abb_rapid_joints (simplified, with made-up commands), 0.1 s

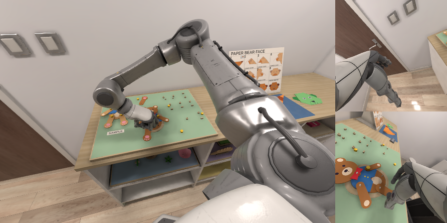R joints 98 47 -103 100 -73 100 15, 490 -186 58, 7 -4 -100, -61 -79 -1, 17, tips 16 27 122, 17 74 123, 7 47 80, -11 43 71. L joints 58 78 -14 122 81 -103 51, 564 369 334, 0 0 -100, -100 0 0, 104, tips 9 10 133, 25 -112 135, 6 -113 135, -11 -113 131. Torso joints 594. Base. Head -35 42. Camera 124 -47 500, 61 -43 -67, -57 -82 0
T_ROB_R: MoveAbsJ [98.4,47.0,-103.1,99.9,-72.6,100.2,15.1], v10, fine, tool0;
T_ROB_R: g_MoveTo 17.1;
T_ROB_R: Set_thumb [15.9,27.3,121.7];
T_ROB_R: Set_index [17.4,73.9,123.3];
T_ROB_R: Set_middle [6.8,47.2,80.0];
T_ROB_R: Set_ring [-10.7,43.5,71.3];
T_ROB_L: MoveAbsJ [58.5,77.8,-13.6,122.0,81.4,-102.9,50.9], v10, fine, tool0;
T_ROB_L: g_MoveTo 103.7;
T_ROB_L: Set_thumb [8.8,9.9,133.1];
T_ROB_L: Set_index [24.9,-112.5,134.8];
T_ROB_L: Set_middle [6.5,-112.6,135.3];
T_ROB_L: Set_ring [-11.4,-113.3,131.3];
Set_torso [594.4];
Set_base [0.0,0.0,0.0];
Set_head [-35.1,42.0];

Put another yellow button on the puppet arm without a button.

T_ROB_R: MoveAbsJ [103.0,47.1,-105.8,96.8,-75.8,100.8,1.4], v200, fine, tool0;
T_ROB_R: g_MoveTo 13.8;
T_ROB_R: Set_thumb [15.9,30.0,121.7];
T_ROB_R: Set_index [17.9,70.7,122.8];
T_ROB_R: Set_middle [6.8,47.2,78.6];
T_ROB_R: Set_ring [-10.7,43.4,69.8];
T_ROB_L: MoveAbsJ [58.5,77.8,-13.5,121.9,81.4,-102.9,50.8], v10, fine, tool0;
